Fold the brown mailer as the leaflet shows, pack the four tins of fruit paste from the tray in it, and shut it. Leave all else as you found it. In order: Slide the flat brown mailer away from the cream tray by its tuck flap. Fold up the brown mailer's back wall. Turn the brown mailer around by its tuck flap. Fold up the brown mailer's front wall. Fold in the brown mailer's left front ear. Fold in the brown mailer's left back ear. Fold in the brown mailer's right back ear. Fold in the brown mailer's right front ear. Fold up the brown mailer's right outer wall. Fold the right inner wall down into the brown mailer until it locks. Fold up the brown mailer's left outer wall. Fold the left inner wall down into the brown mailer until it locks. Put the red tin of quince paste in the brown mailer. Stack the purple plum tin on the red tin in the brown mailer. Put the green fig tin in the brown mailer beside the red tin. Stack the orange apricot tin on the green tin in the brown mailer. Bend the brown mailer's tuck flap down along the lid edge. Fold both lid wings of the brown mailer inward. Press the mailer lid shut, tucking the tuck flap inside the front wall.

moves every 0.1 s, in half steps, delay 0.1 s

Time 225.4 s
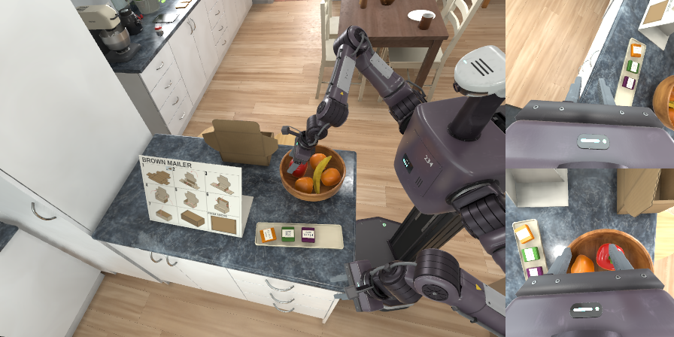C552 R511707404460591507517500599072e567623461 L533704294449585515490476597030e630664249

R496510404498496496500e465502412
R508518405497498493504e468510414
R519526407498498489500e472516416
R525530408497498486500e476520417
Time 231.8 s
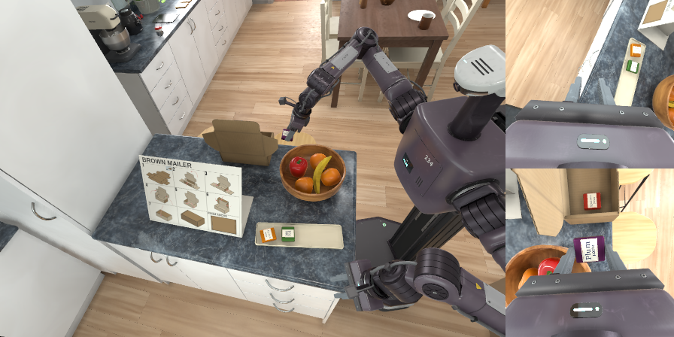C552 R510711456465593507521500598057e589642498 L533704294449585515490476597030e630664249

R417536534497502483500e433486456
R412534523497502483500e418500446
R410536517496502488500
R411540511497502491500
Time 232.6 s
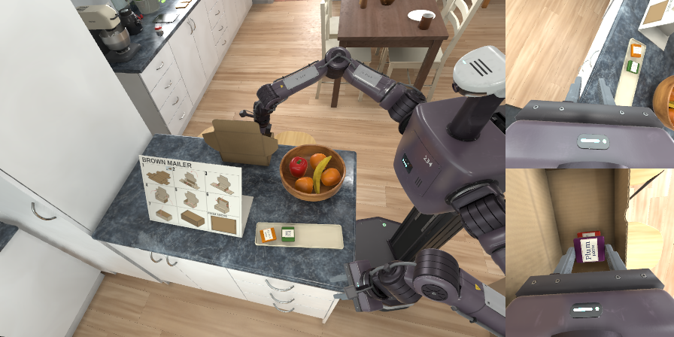C552 R477734464480598505523500597057e562650479 L532704294449585515490476597030e630664249

R498540499
R504520498
hold
R504500498
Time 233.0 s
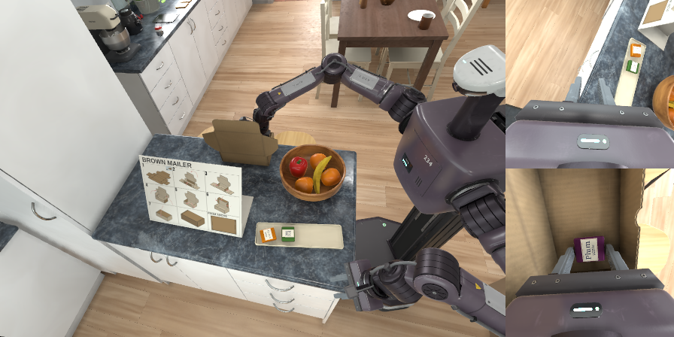C552 R477740464480598505523500597072e561653480 L533704294449585515490476597030e630664249

hold
hold
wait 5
R501498498
hold
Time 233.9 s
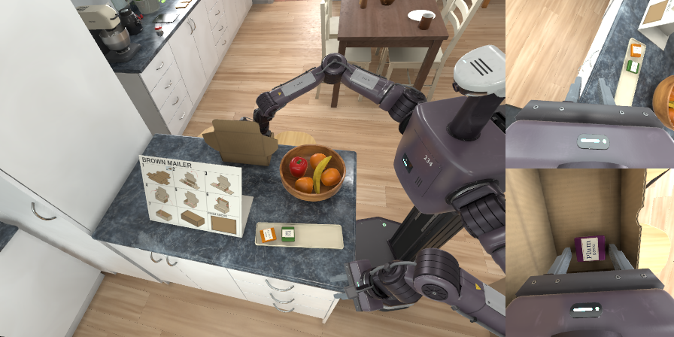C552 R477740463480598505523500597072e561653479 L532704294449585515490476597030e630664249

hold
hold
R504478501
R507452500
R519430496
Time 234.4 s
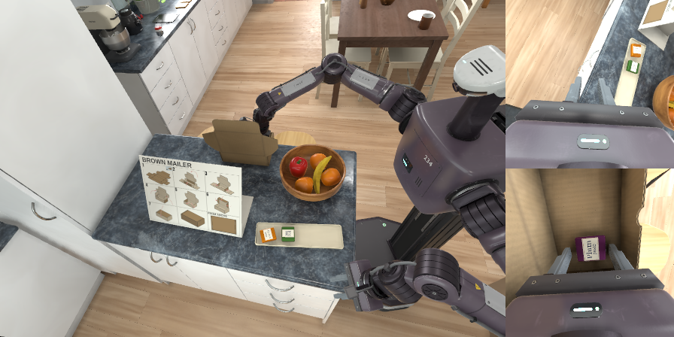C552 R477737463480598505523500597072e562651480 L532704294449585515490476597030e630664249

R539420492502498501500
R564430490501498506500
R584446489502498508500
R593458487502496511500
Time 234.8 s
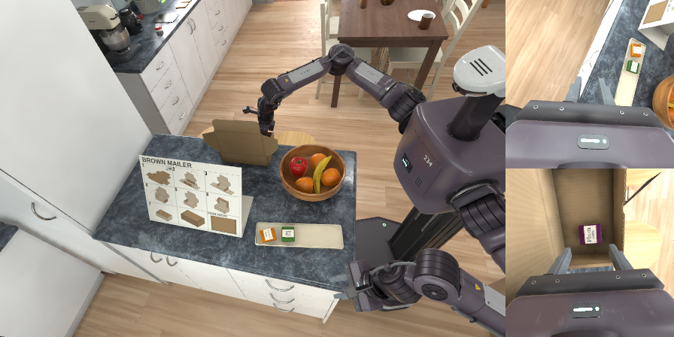C552 R487721461476597505522500597072e573646490 L532704294449585515490476597030e630664249

R594462481503496514500
R591460472504498515500e565508543
R583458462503498517500e553500528
R568464444503496514500e528486509
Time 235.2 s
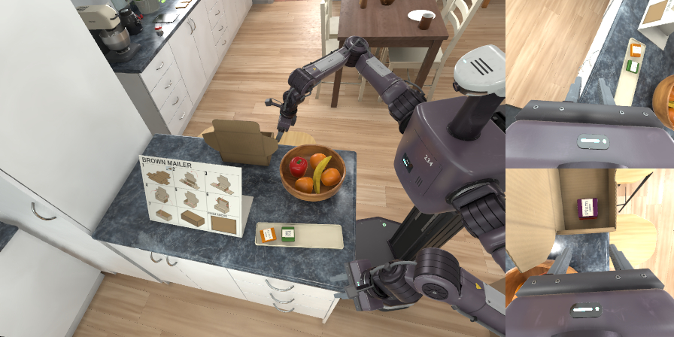C552 R507712457465593507520500598072e588648500 L533704294449585515490476597030e630664249

R549474427502496508500e498462484
R526482410501496503500e472440460
R509490400e456426440
R494496397e446430426
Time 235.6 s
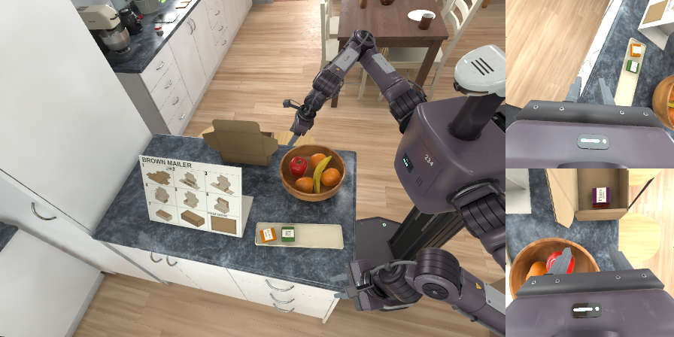C552 R516707440459591507517500599072e584637493 L533704294449585515490476597030e630664249

R485498399500496500500e440446420
R483500400e442462418
R481500399498496499500e444472415
R481500399498496499500e448480412
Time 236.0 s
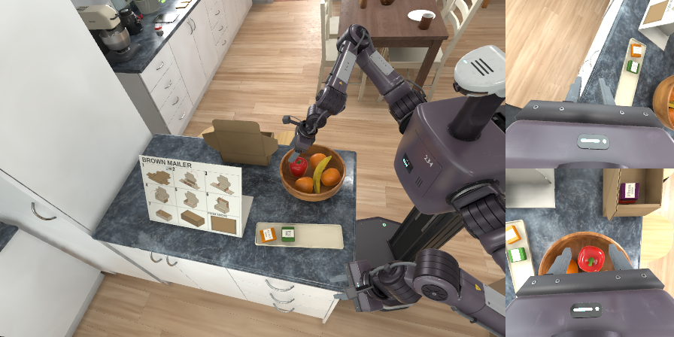C552 R513707417460591507515500599072e572627474 L532704294449585515490476597030e630664249

R480498400499496502500e453484411
R481502401500496500500e457492409
R481506401498496499504e460500409
R483516402498496496500e464508409
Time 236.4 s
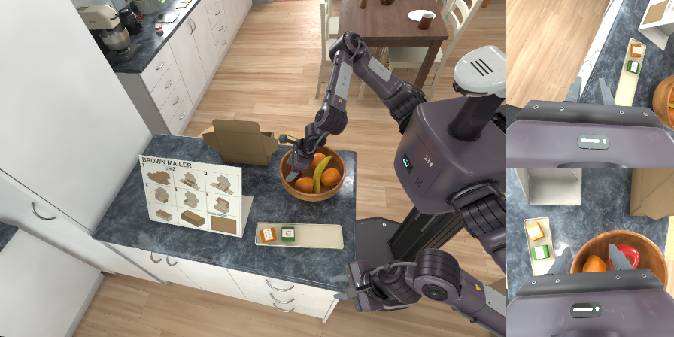C552 R508708394460592505512499599072e563625454 L533704294449585515490476597030e630664249

R486524405499496494500e468514407
R488530406499496494500e471522406
R490532407497496493500e475528407
R490536410497496493500
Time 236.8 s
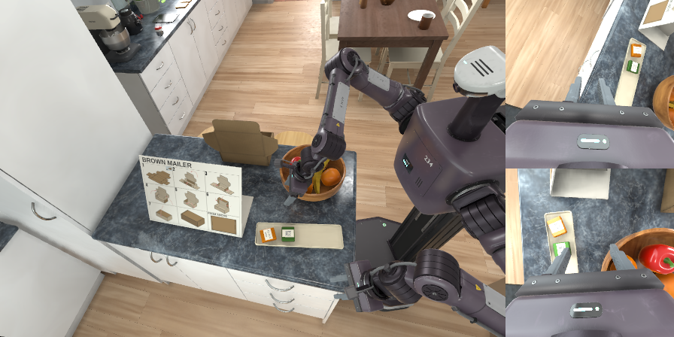C552 R505714373464593504510499600076e557629433 L532704294449585515490476597030e630664249

R493542416499498494500
R498558434499498494500
R504570455499496497500
R504558476
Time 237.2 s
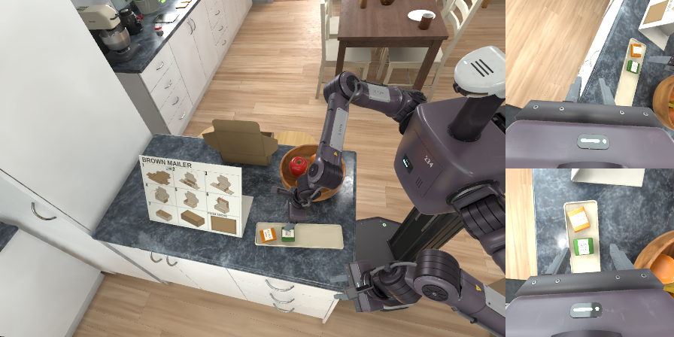C552 R504725355469595503508499600076e554638418 L533704294449585515490476597030e630664249

R504534491
R504514498
hold
hold
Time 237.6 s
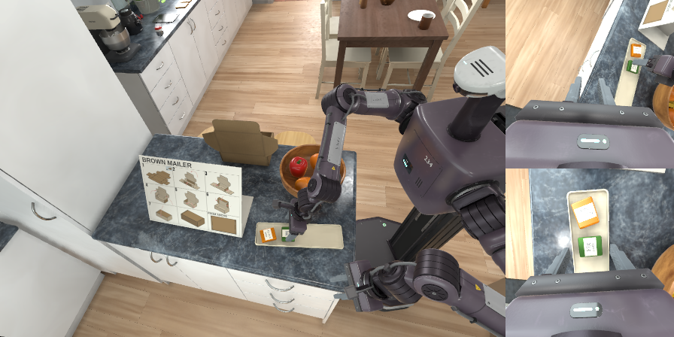C552 R504732353469595503507500600076e554641416 L532704294449585515490476597030e630664249

hold
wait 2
R502498504
R501498506
hold
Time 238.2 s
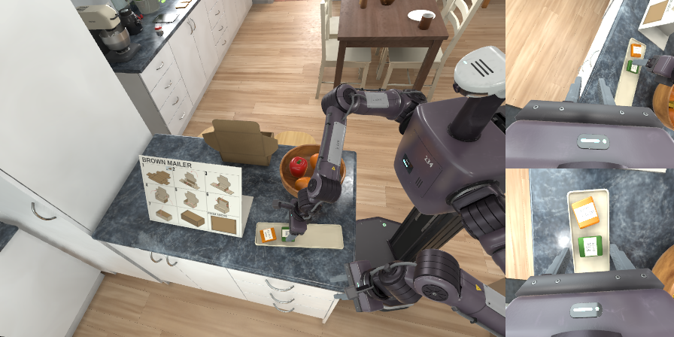C552 R504732353469595502507500600076e554641416 L532704294449585515490476597030e630664249

R502498504
hold
hold
R503516502
R501534503
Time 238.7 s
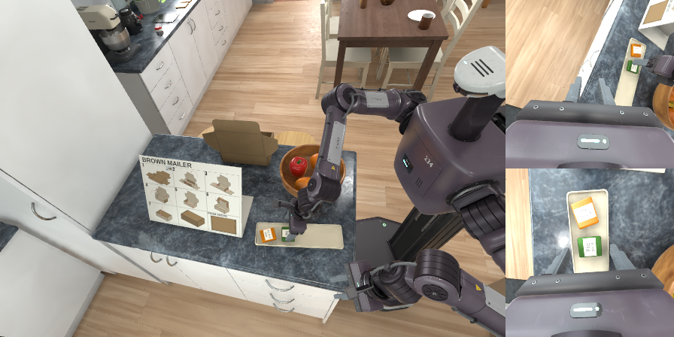C552 R504732353469595502507500600076e553642416 L533704294449585515490476597030e630664249

R501544503
R501544503500500500493
R501532503
R503518502
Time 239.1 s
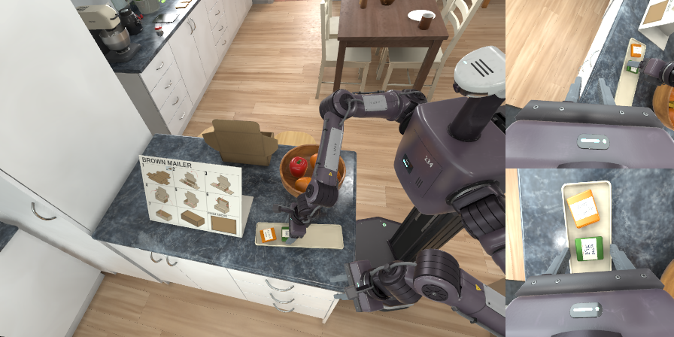C552 R504742353469595503507499600076e552647415 L532704294449585515490476597030e630664249

hold
R502500504500500500493
hold
R501498503498500499493
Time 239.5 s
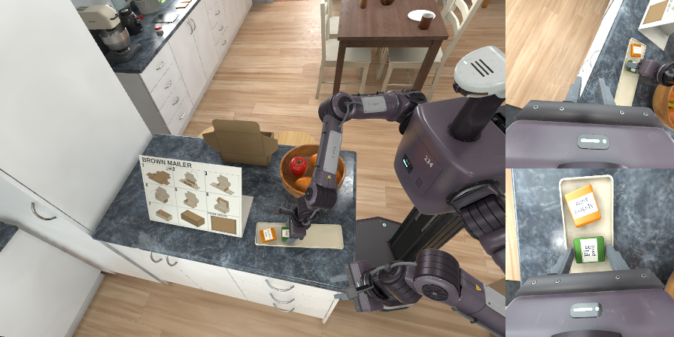C552 R504743353469595503507500600062e551647415 L533704294449585515490476597030e630664249

hold
R503500502500500500493
R503496502
R503482502
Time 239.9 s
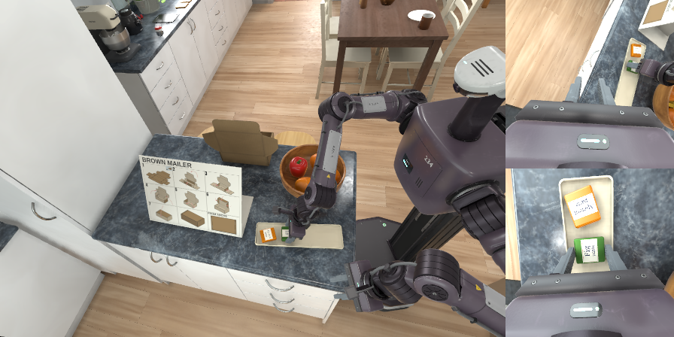C552 R504743353469595502507500600057e551647415 L532704294449585515490476597030e630664249

R502462504e509476501
R501436510499500502500
R501414517
R500408529501502503500
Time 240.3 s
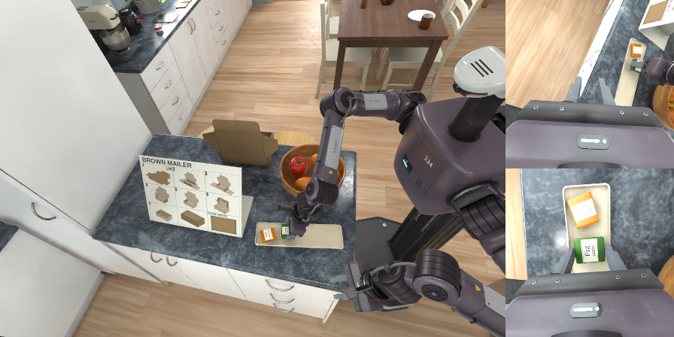C552 R504733354469595502507500600057e554639418 L532704294449585515490476597030e630664249

R502414544501504503500
R506432564499504504500
R510448583501502506500
R514460598503502507500e518468581
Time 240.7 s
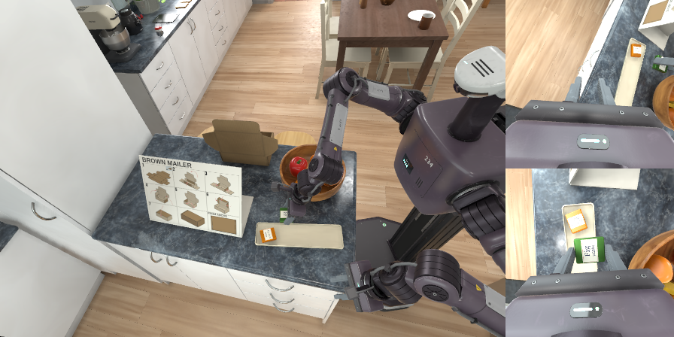C552 R504717365466594503509500600057e556630432 L533704294449585515490476597030e630664249

R516464599502504508500e523472585
R516468599500504507500e526478587
R519470599501504506500
R519480601
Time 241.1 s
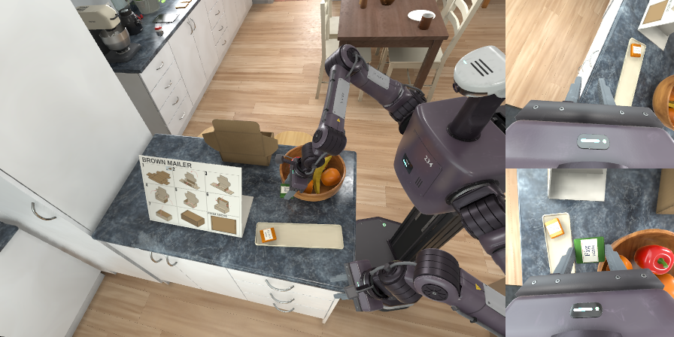C552 R507709387461592504511500599057e563625452 L533704294449585515490476597030e630664249

R521490603502504501500
R522496604
R525496603500504500500e545514585
R525496603500504500500e550518584
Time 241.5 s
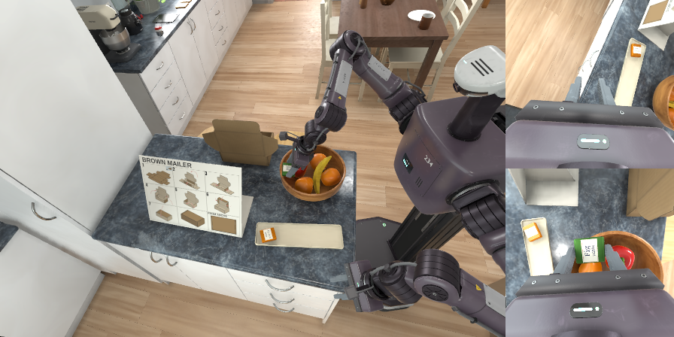C552 R511707409460591505513500599057e571627473 L532704294449585515490476597030e630664249

R525498603e552526580
R522498604500504500500
R520500604
R511504603500504500500
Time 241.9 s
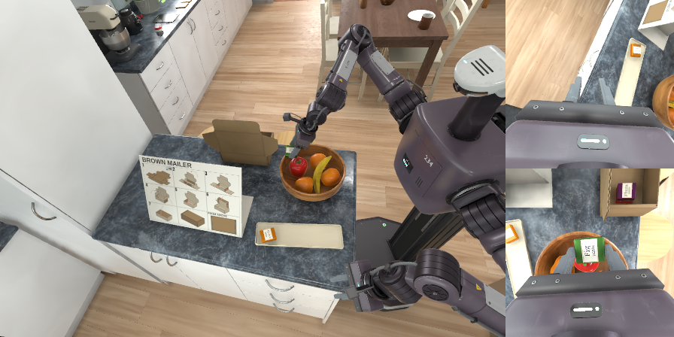C552 R516707434460591506516501599057e584635491 L533704294449585515490476597030e630664249

R500508601
R481516590501504498500e529536532
R461524577501504496500
R437532559500504493500
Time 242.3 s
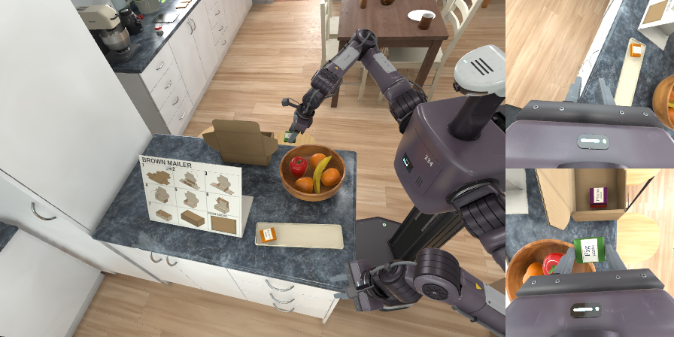C552 R513710452461592507518501598057e591644500 L533704294449585515490476597030e630664249

R421538543499504490500
R411530530500502493500
R406520522499502497500
R404514518498504499500e427500447
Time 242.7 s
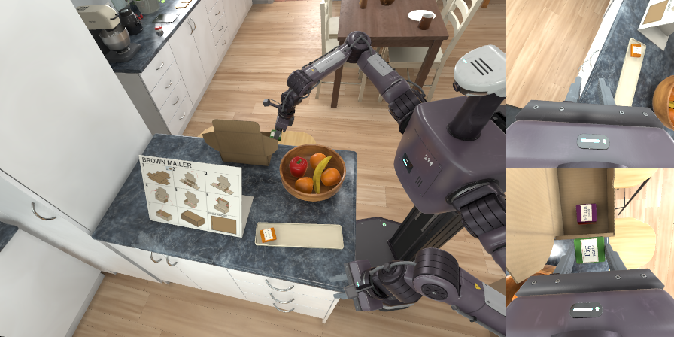C552 R494717462468594507520500598057e579642492 L532704294449585515490476597030e630664249

R401512516498504499500e422514441
R399516515499502497500e420522433
R405524514e420528425
R420542509e432542433
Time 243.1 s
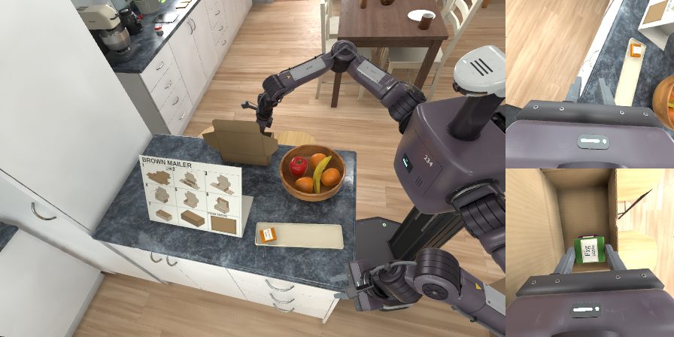C552 R473721466470595507523500597057e563646478 L532704294449585515490476597030e630664249

R440562508499502502500e444554444
R465576506
R486578500
R496560495
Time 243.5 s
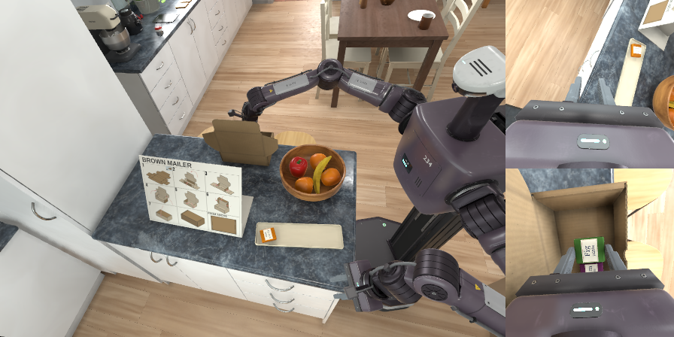C552 R461736468471595507524500597057e555657471 L532704294449585515490476597030e630664249

R501536496499500502515
R502516497
R503506499500500500500
R503500499
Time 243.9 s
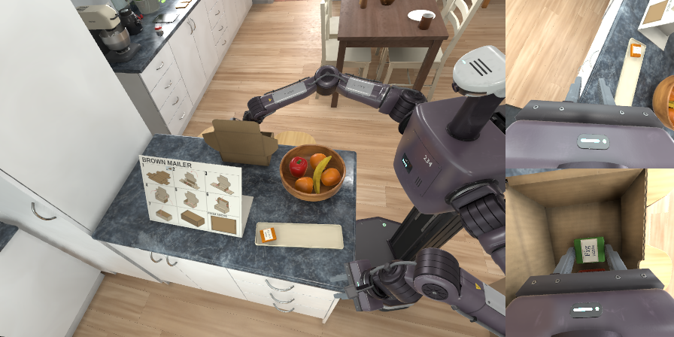C552 R460743468470595507524500597057e554659471 L532704294449585515490476597030e630664249

hold
hold
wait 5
R506498499
hold
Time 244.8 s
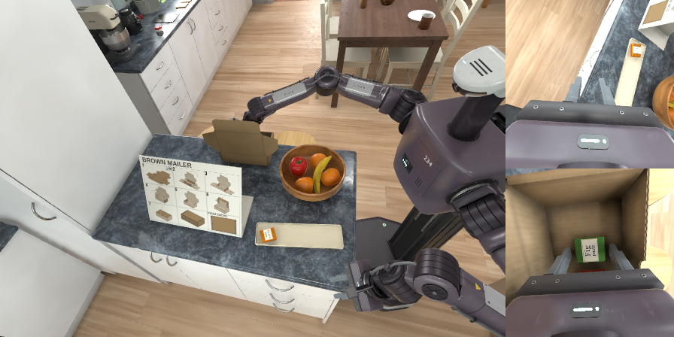C552 R460743468470595507524500597072e554659471 L532704294449585515490476597030e630664249

R504498498
hold
hold
R503478502
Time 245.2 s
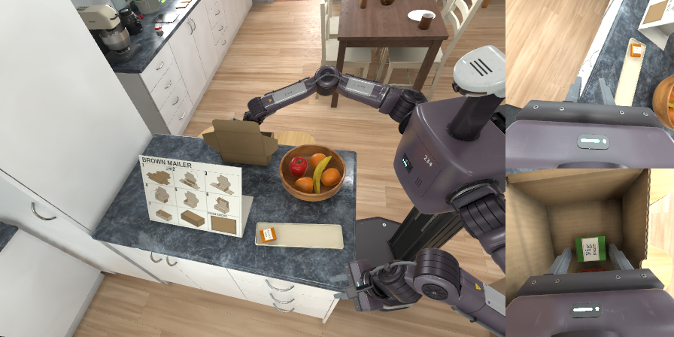C552 R461743467470595507524500597072e554659471 L532704294449585515490476597030e630664249

R504452501
R513424499500498500500
R525412495
R550422490500496500500
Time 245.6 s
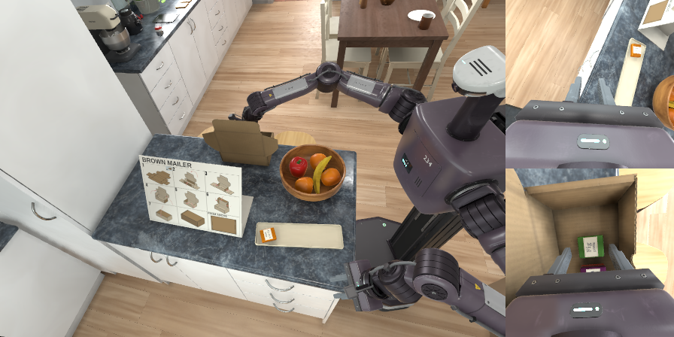C552 R462731467470595507523500597072e557652473 L532704294449585515490476597030e630664249

R575442485501494503500
R592464484501494503500
R601478485501492503500e566488563
R603482482501492503500e567498559
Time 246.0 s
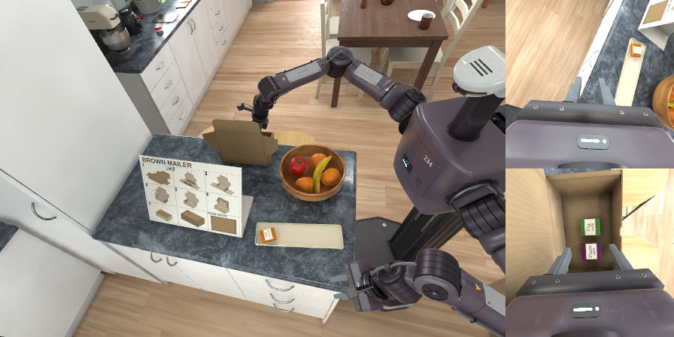C552 R478720464468594506518500598072e572647489 L533704294449585515490476597030e630664249

R603482479499492502500
R599478477501494503500
R597472473501494506500
R589466463500492507500
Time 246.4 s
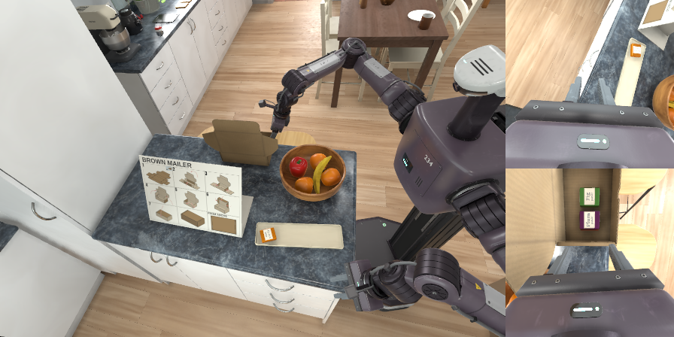C552 R500715459464593505513500599072e586651500 L532704294449585515490476597030e630664249

R580462452500492507500
R560468434501494506500e506470492
R536478416502494501500e483440475
R514486403500492500500e462428453
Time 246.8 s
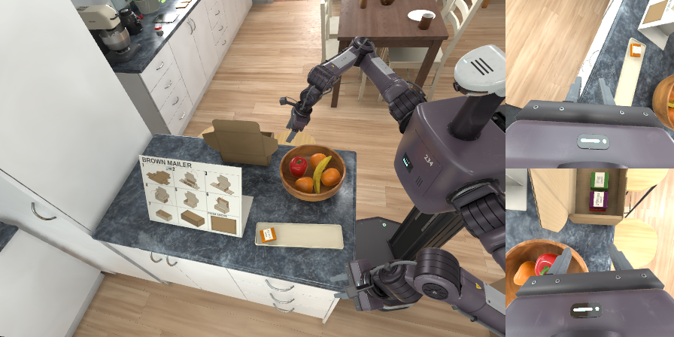C552 R515708448459591503508500600072e589646500 L533704294449585515490476597030e630664249

R500492399498492499500e449436442
R490498400498492499500e440446431
R484500398500492500500
R481500399500492500500
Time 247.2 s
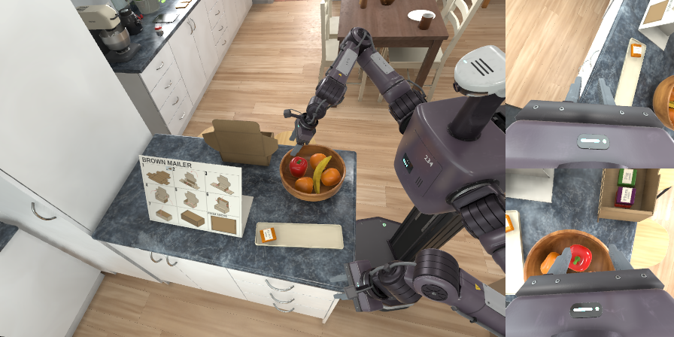C552 R514707422459591501501500600072e577634486 L532704294449585515490476597030e630664249

R481500399498494499500
R480498400497494501500
R480500400499492502500e455480412
R476504402500492500500
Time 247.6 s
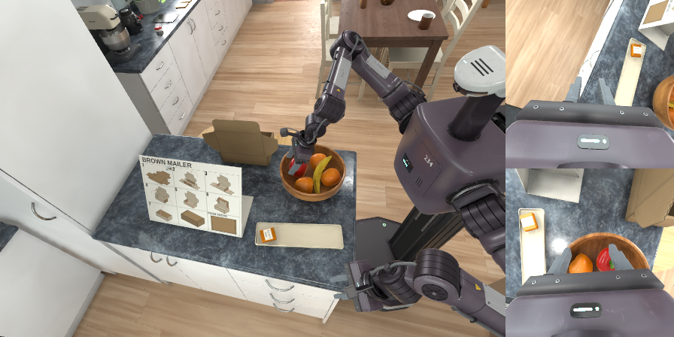C552 R510707402459591499497500600072e566628467 L532704294449585515490476597030e630664249

R471510406499492497496
R463518411499492497500
R455524415499492497500
R453526416499492494500
